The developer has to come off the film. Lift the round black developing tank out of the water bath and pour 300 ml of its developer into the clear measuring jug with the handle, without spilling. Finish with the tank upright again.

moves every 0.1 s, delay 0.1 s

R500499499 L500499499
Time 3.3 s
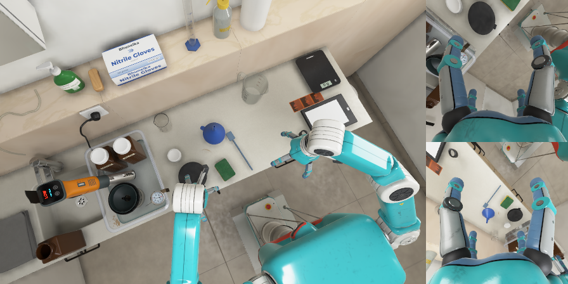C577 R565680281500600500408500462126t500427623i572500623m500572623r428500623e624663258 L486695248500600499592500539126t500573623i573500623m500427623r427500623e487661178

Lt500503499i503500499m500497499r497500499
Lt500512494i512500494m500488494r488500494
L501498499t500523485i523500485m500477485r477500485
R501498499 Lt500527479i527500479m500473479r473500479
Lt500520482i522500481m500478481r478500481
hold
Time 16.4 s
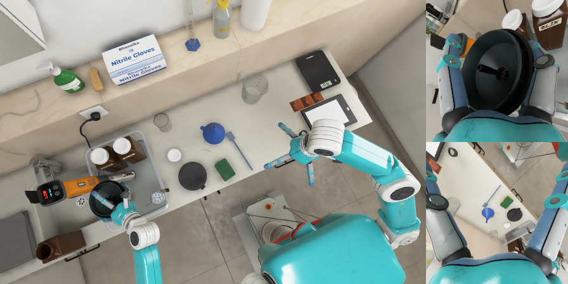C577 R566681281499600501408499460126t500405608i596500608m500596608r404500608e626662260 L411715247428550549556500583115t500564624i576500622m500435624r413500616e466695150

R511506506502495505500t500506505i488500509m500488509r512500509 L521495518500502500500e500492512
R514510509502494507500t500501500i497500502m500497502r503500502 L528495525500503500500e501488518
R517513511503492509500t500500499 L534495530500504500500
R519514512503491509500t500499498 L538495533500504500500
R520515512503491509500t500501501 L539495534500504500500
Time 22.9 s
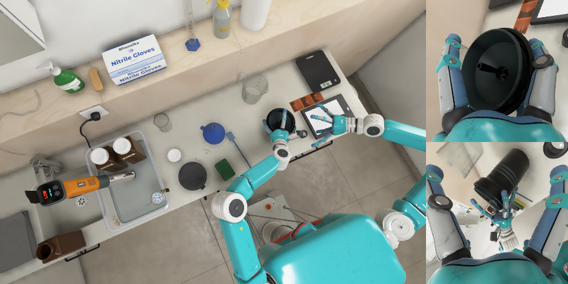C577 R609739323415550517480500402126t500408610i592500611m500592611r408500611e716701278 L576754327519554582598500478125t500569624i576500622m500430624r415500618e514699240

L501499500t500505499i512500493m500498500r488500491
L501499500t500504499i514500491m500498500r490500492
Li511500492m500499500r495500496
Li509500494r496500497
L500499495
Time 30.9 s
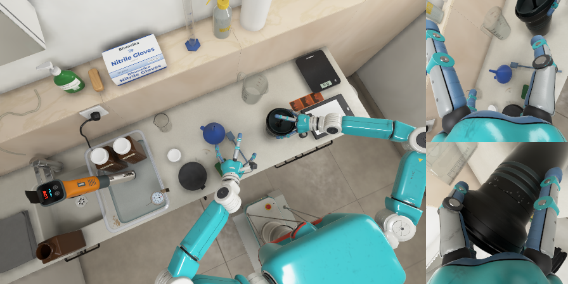C577 R579754329415550517480500402117t500435625i589500615m500564625r412500615e687703296 L522720291518554582598500478126t500573623i596500609m500427623r404500608e474679186

R499492498t500528503m500457500r501500501
R499484499t500530503i498500501m500455500
R501469501t500531502i495500503m500453499r501500501
R504459505501502501500t500532502m500452498
R513462516500507501500t500533502m500450498r501500501e506481492
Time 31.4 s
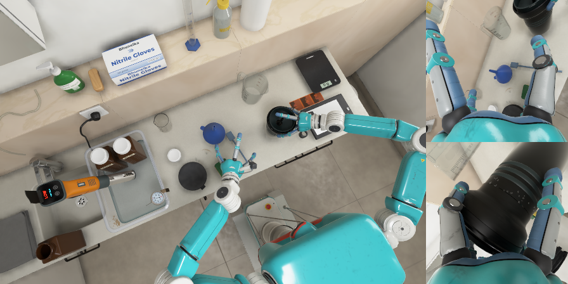C577 R579744330416551518479500402116t500435625i587500615m500565625r413500616e689699294 L522720291518554582598500478126t500573623i596500609m500427623r404500608e474679186

R521470529500512501500t500534502i494500504m500448497
R527482537501514501500m500447496r502500501
R528493539501515500500t500535501m500446496
R527497542500516500500
R523495543501516500500e491487498
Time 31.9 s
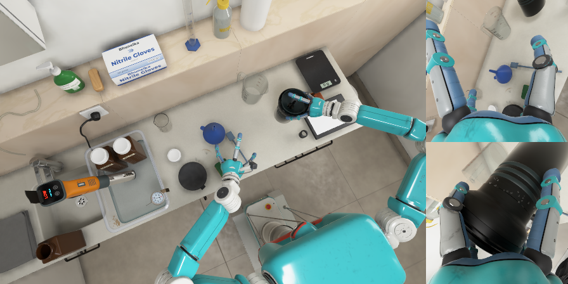C577 R592738350423550539455499411116t500435625i587500616m500564625r418500620e692693291 L522720291518554582598500478126t500573623i596500609m500427623r404500608e474679186

R516496545502516499500
R508496547502516499500
R500496548503515499500t500538498m500443492
R496496549503515498500
R494495549503514497500
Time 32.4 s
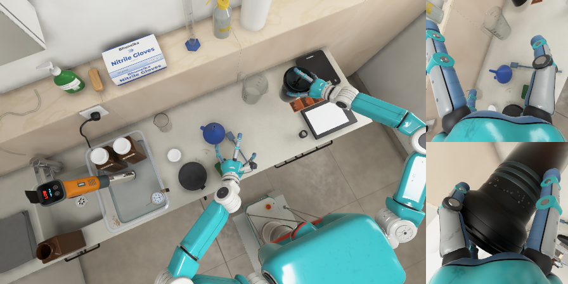C577 R596738377438551560432504427115t500436624i587500616m500564625r419500620e676690294 L522720291518554582598500478126t500573623i596500609m500427623r404500608e474679186

R493495547504514497500e453513509
R488493539507512494500e448510504
R482489527509509490500e449509500
R478487511510505488500t500538498m500443491e456504497
R478486499511502486500e464496493
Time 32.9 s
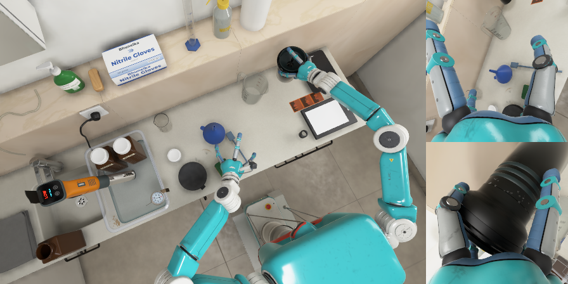C577 R589736396458550576421522442115t500436624i587500616m500564625r419500620e652696296 L522720291518554582598500478126t500573623i596500609m500427623r404500608e474679186

R477484492512501485500e469492491
R476483489512500485500e472493491
R475483486511500486500e476494490
R476482483511500486500e479493491
R478482482511500487500e483494492
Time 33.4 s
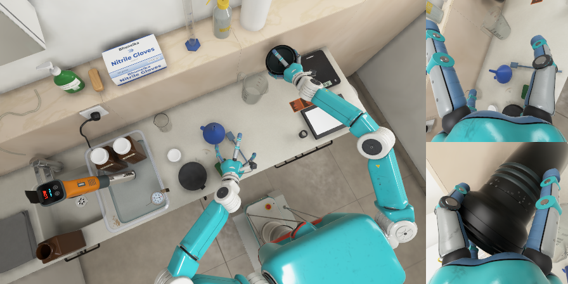C577 R576729391471543585431552450114t500437624i587500616m500565624r419500620e638692291 L522720291518554582598500478126t500573623i596500609m500427623r404500608e474679186

R481484483510500488500t500538498m500442491e485496493
R486487487507500491500e489499496
R491491491504500494500
R497494496503500497500
hold
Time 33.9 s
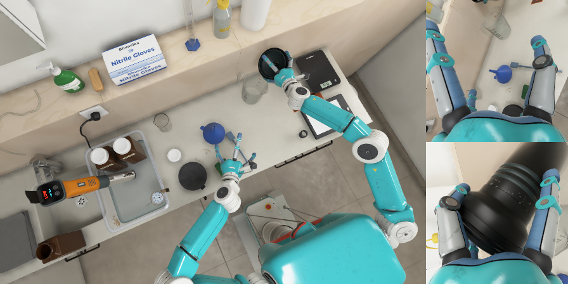C577 R569724386476538589439566456114t500438624i587500616m500565624r419500620e633691288 L522720291518554582598500478126t500573623i596500609m500427623r404500608e474679186

hold
R501496498501500499500
hold
R501496498502500498500
R501495498505501495500
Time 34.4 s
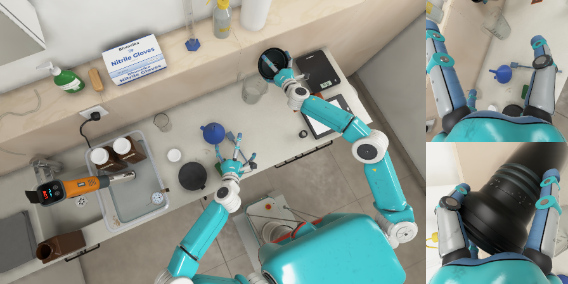C577 R569724386476537590440567456114t500438624i587500616m500565624r419500620e633691288 L522720291518554582598500478126t500573623i596500609m500427623r404500608e474679186

R501494497507501492500e499504502
R500496497507500492500
R501499498505500493500
R500499497504500495500
R499498497504500496500e500505502
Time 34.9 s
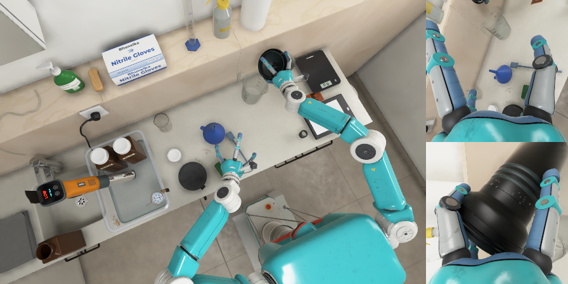C577 R569725386481532593448577463114t500438624i587500616m500566624r419500620e632693289 L522720291518554582598500478126t500573623i596500609m500427623r404500608e474679186

R500498497503500497500
R501498498503500497500
R500497498503500497500e500504502
R499498497503500497500
R500499497503500497500
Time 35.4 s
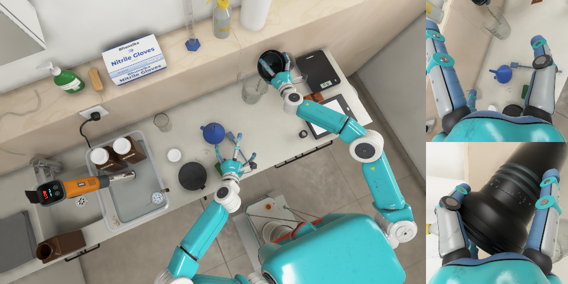C577 R569726386482530594451580465114t500438624i587500616m500566623r419500620e633695290 L522720291518554582598500478126t500573623i596500609m500427623r404500608e474679186

R500498497503500497500
R499497497503500496500
hold
R500497497503500497500
R500498497503500497500
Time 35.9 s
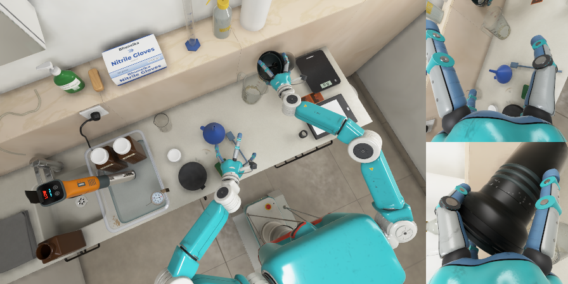C577 R568727385484528595454583468114t500438624i586500616m500566623r419500620e632696290 L522720291518554582598500478126t500573623i596500609m500427623r404500608e474679186

R499498497503500496500
hold
R500497498503500497500
R500498497503500497500
R499498497503500497500
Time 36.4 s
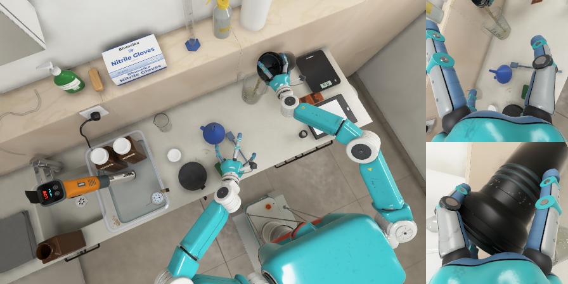C577 R568727385485525596458586471114t500438624i586500616m500566623r419500620e630696289 L522720291518554582598500478126t500573623i596500609m500427623r404500608e474679186

R500497497503500497500
R500497498503500496500
hold
R500497497503500497500
R500497497503500497500e499503502
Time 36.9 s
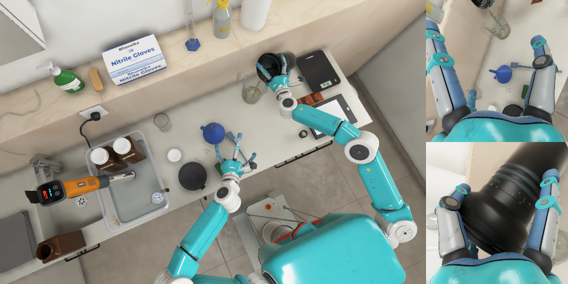C577 R567728385486523596462589473114t500438624i586500616m500566623r419500620e629697289 L522720291518554582598500478126t500573623i596500609m500427623r404500608e474679186

R499497497503500497500
R500496498503500497500e502506503
R499497497503500497500e500505502
R500497498503500497500
R500496497503500497500
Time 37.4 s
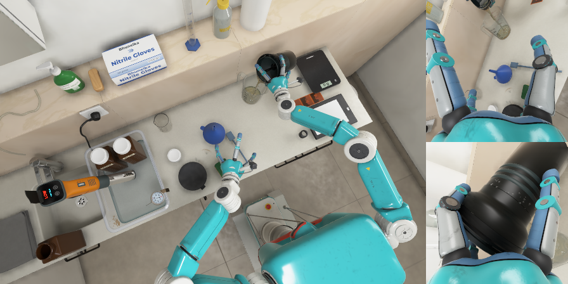C577 R567728384487520597466591476114t500438624i586500616m500566623r419500620e630699290 L522720291518554582598500478126t500573623i596500609m500427623r404500608e474679186

R500497497502500497500
hold
hold
hold
hold
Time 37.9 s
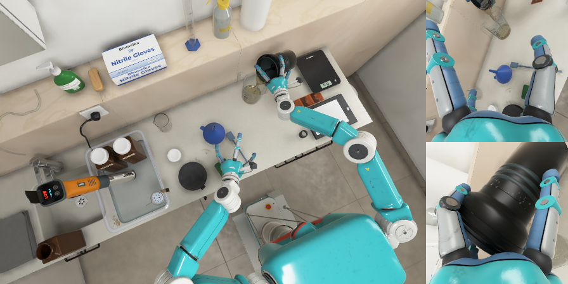C577 R567728384487520597468592477114t500438624i586500616m500566623r419500620e629699290 L522720291518554582598500478126t500573623i596500609m500427623r404500608e474679186

R500496498502500498500
R500496498502500497500
R500496498502500497500
R500496497503500498500
R500496497503500498500
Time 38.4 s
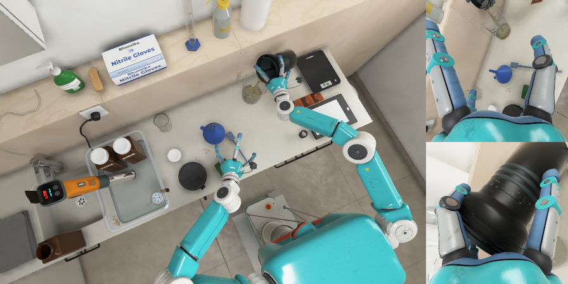C577 R566728384488518598470593479114t500438624i586500616m500566623r419500620e629699289 L522720291518554582598500478126t500573623i596500609m500427623r404500608e474679186

R499496498502500498500
hold
hold
hold
hold
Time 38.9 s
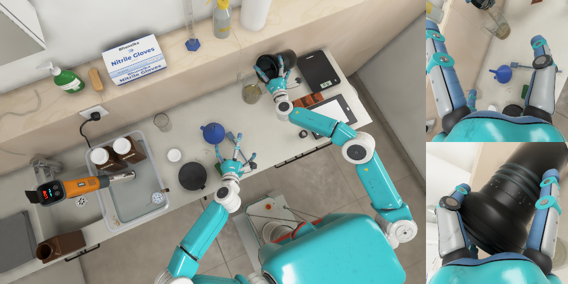C577 R566728384488517598471594480114t500438624i586500616m500566623r419500620e628699289 L522720291518554582598500478126t500573623i596500609m500427623r404500608e474679186

hold
Rt500538497m500441491
hold
hold
hold
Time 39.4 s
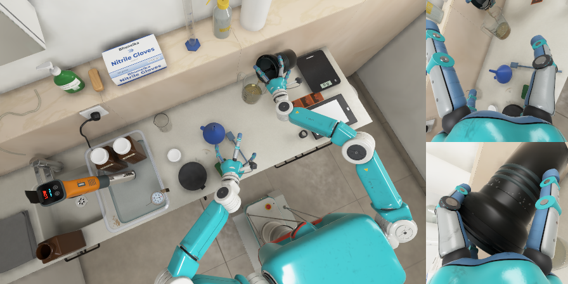C577 R566728384488517598471594480114t500439624i586500616m500566623r419500620e628699289 L522720291518554582598500478126t500573623i596500609m500427623r404500608e474679186

hold
hold
hold
hold
hold
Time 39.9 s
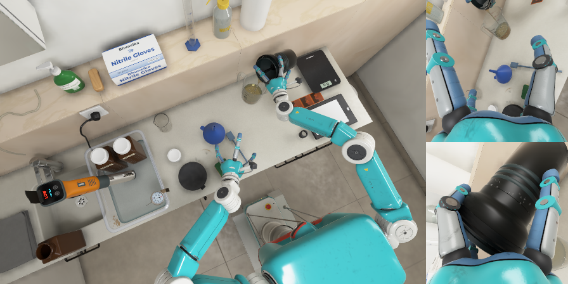C577 R566728384488517598471594480114t500439624i586500616m500566623r418500620e628699289 L522720291518554582598500478126t500573623i596500609m500427623r404500608e474679186

hold
hold
hold
hold
R501497498500500500500
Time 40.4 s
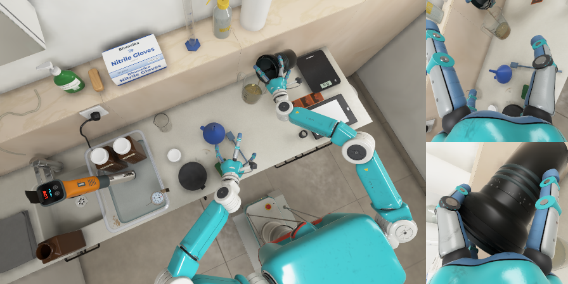C577 R566728384488517598471594480114t500439624i586500616m500566623r418500620e628699289 L522720291518554582598500478126t500573623i596500609m500427623r404500608e474679186

R502497499499500502500
R504495501495500507500
R506494502492500512500
R508491503491500514500
R508490504490500514500
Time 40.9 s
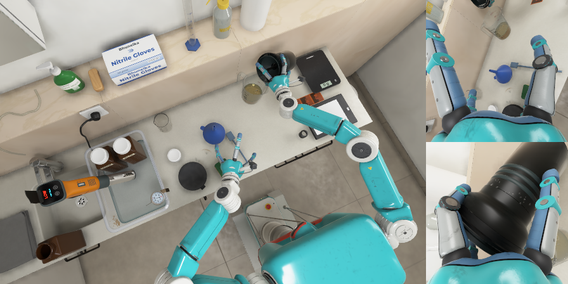C577 R568727385484526595456584469114t500439624i586500616m500566623r418500620e633698291 L522720291518554582598500478126t500573623i596500609m500427623r404500608e474679186

R512491507490500513500
R517494510491500513500
R521498511491500513500
R521501509490500514500
R520505505489500514500e522499506
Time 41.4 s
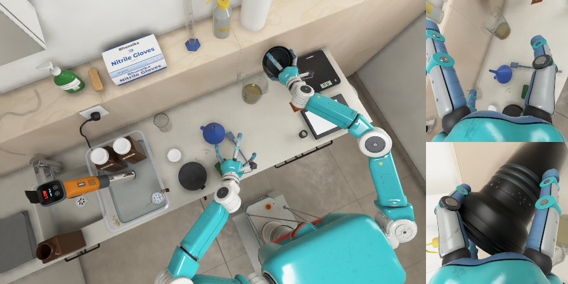C577 R577727390475539588436562454114t500439624i586500616m500566623r418500619e644698295 L522720291518554582598500478126t500573623i596500609m500427623r404500608e474679186

R520507503490500513500
R519507503490501513500
R520508503489501513500
R520508503489500513500
R520507503489500513500
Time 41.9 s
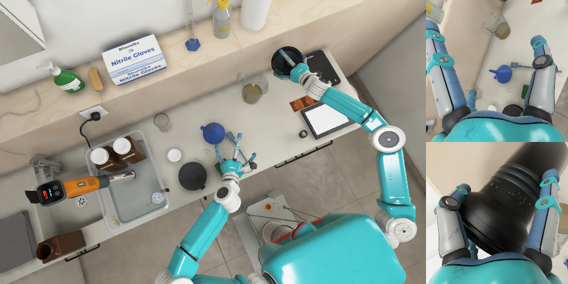C577 R587733393464549579423533445114t500438624i586500616m500566623r418500619e656700298 L522720291518554582598500478126t500573623i596500609m500427623r404500608e474679186

R520508502489500513500
R520509502490501513500
R518517502491501512500
R514525502493500510500
R508530501496500505500
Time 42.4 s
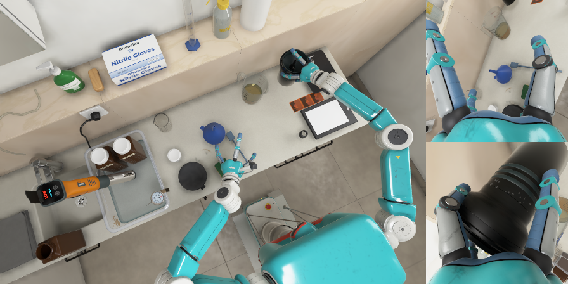C577 R596743394453554570419504442114t500438624i586500616m500566623r418500619e666708300 L522720291518554582598500478126t500573623i596500609m500427623r404500608e474679186

R503526500499500502500e501513502
R500519498e499508501
R500511498e498505501
R501504498500500500500e500502500
R500498498
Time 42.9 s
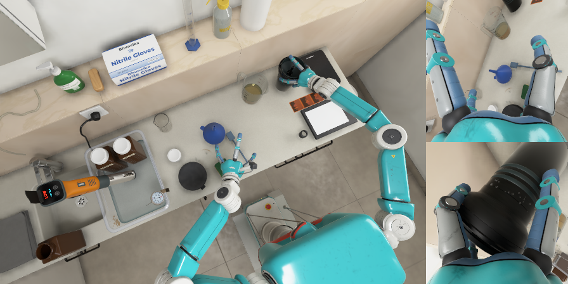C577 R597754395452554569418501442114t500438624i586500617m500566623r417500619e666713301 L522720291518554582598500478126t500573623i596500609m500427623r404500608e474679186

hold
hold
R500499499t500535498m500447494
Rt500516501i498500501m500475502r499500500
Rt500499500i499500500m500500501
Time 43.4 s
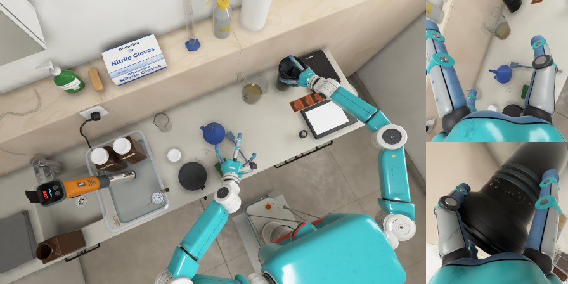C577 R597754395452554569418501442115t500438624i586500616m500566623r417500619e666713301 L522720290518554582598500478126t500573623i596500609m500427623r404500608e474679186

Rt500499500i500500501m500502500
Rt500498501m500503501
Rt500498501m500503501r501500501
R500498499500500500500t500493500i503500498m500504500r495500497
Rt500493499i505500497r491500494
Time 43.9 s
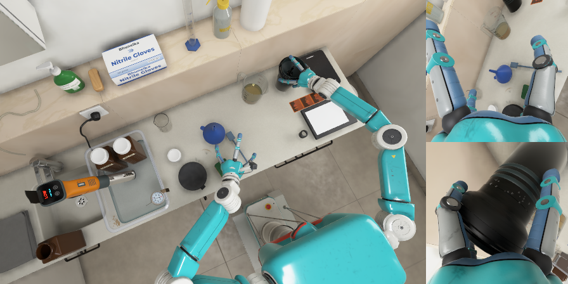C577 R597754394452554569419501442126t500431624i587500616m500573623r416500618e666713301 L522720290518554582598500478126t500573623i596500609m500427623r404500608e474679186

Rt500494499i508500494m500501500r494500496
Ri506500495r496500497
Ri503500497r496500497
R502498496i503500497m500498501r496500497
R506496491t500502501i503500497r496500497
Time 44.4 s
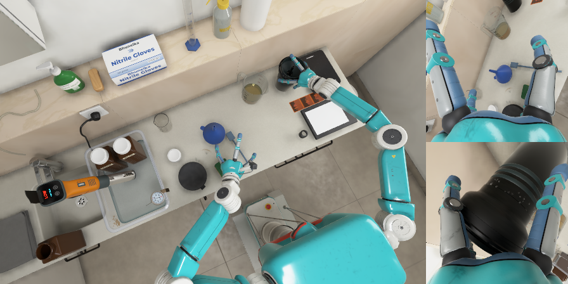C577 R597754394452554569418501442126t500424622i593500612m500575622r408500613e667712301 L522720291518554582598500478126t500573623i596500609m500427623r404500608e474679186

R512492483t500503501i502500498m500497502r496500497
R518487476m500499501r497500497
R521480471m500499500r497500497
R523472469i504500496e538473485
R522467469
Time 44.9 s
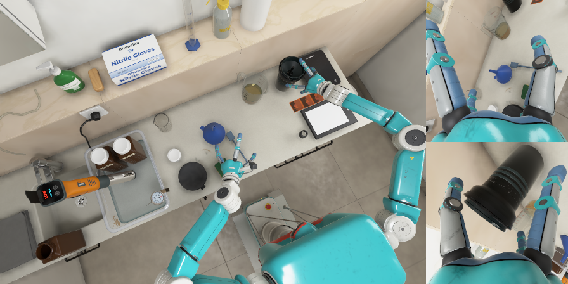C577 R606745382452553569418501442126t500427623i591500613m500572624r404500609e683701296 L522720291518554582598500478126t500573623i596500609m500427623r404500608e474679186

R522466470 L500498499
R520468473m500501500
R518471475
R513478481
R509485487
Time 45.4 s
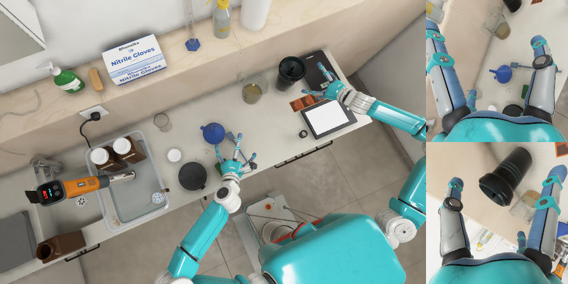C577 R616730368452554569418501442126t500427623i592500612m500573623r404500608e699692287 L522720290518554582598500478126t500573623i596500609m500427623r404500608e474679186

R505491493
hold
hold
hold
hold
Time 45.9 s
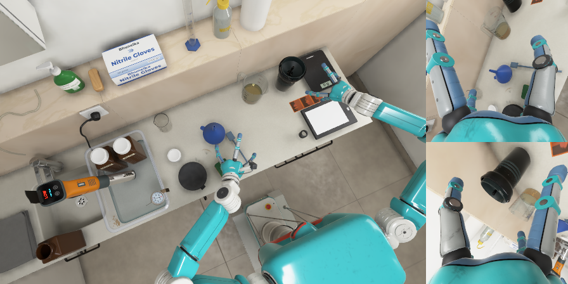C577 R617728366452554569418501442126t500427623i592500612m500573623r404500608e700692286 L522720291518554582598500478126t500573623i596500609m500427623r404500608e474679186

hold
hold
hold
hold
hold
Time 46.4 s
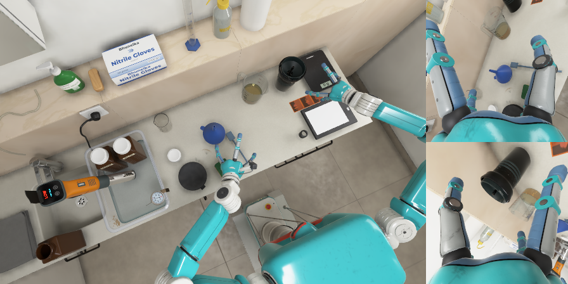C577 R617728366452554569418501442126t500427623i592500612m500573623r404500608e700692286 L522720291518554582598500478126t500573623i596500609m500427623r404500608e474679186

hold
hold
hold
hold
hold
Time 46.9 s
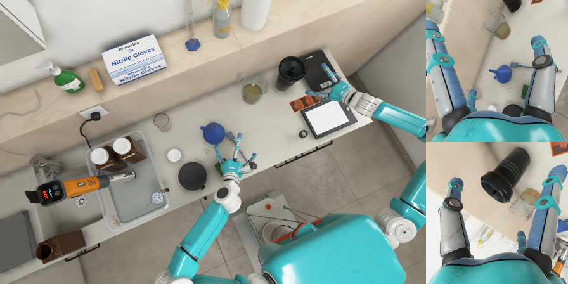C577 R617728366452554569418501442126t500427623i592500612m500573623r404500608e700692286 L522720291518554582598500478126t500573623i596500609m500427623r404500608e474679186

hold
hold
hold
hold
hold
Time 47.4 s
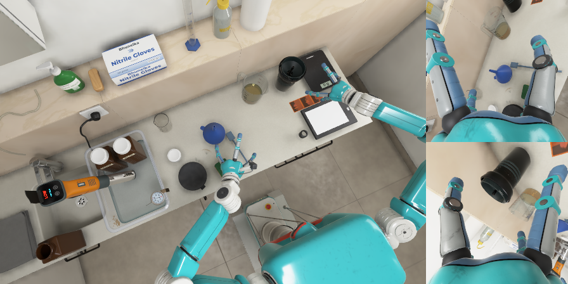C577 R617728366452554569418501442126t500427623i592500612m500573623r404500608e700692286 L522720291518554582598500478126t500573623i596500609m500427623r404500608e474679186

hold
hold
hold
hold
hold
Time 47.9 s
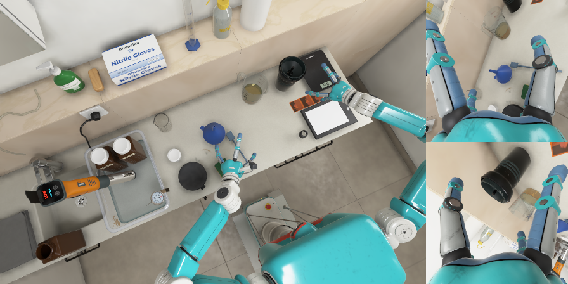C577 R617728366452554569418501442126t500427623i592500612m500573623r404500608e700692286 L522720291518554582598500478126t500573623i596500609m500427623r404500608e474679186

hold
hold
hold
hold
hold
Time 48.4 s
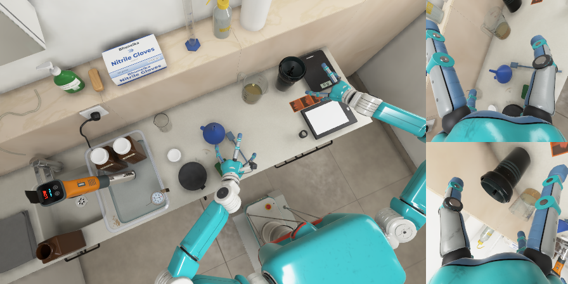C577 R617728366452554569418501442126t500427623i592500612m500573623r404500608e700692286 L522720291518554582598500478126t500573623i596500609m500427623r404500608e474679186

hold
hold
hold
hold
hold
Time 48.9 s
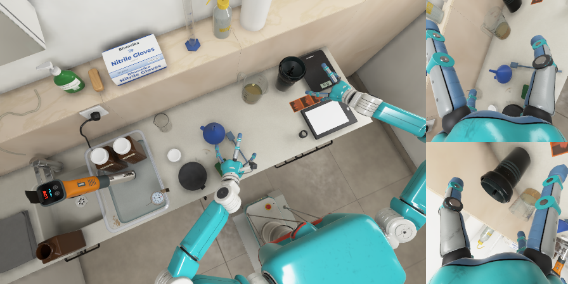C577 R617728366452554569418501442126t500427623i592500612m500573623r404500608e700692286 L522720291518554582598500478126t500573623i596500609m500427623r404500608e474679186

hold
hold
hold
Ri502500498
hold
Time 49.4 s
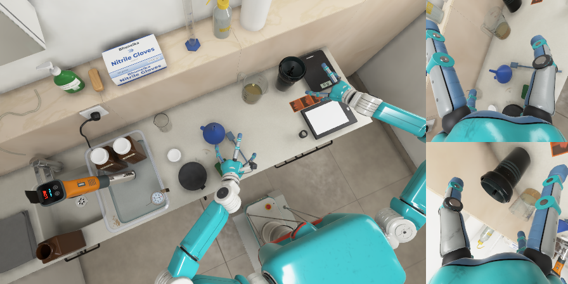C577 R617728366452554569418501442126t500427623i592500612m500573623r404500608e700692286 L522720291518554582598500478126t500573623i596500609m500427623r404500608e474679186

Ri504500496
hold
hold
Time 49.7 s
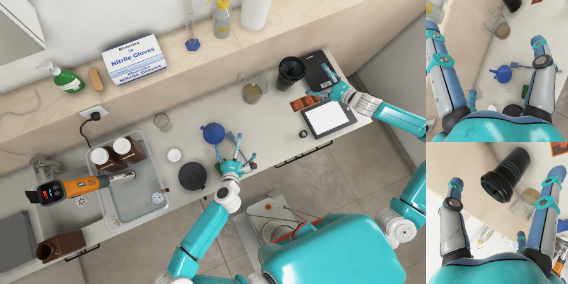C577 R617728366452554569418501442126t500427623i592500612m500573623r404500608e700692286 L522720291518554582598500478126t500573623i596500609m500427623r404500608e474679186

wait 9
Ri502500498
hold
Ri504500496
done
